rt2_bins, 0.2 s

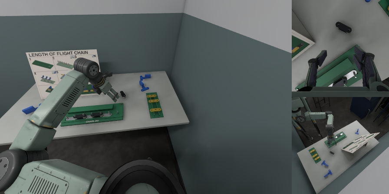R 717 170 81, 32 -11 -94, -55 -83 -9, 78. Base. Camera 237 -7 530, 70 -6 -71, -8 -100 0

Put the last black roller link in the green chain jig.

0 146 115 124 122 129 99 84 128 128 128
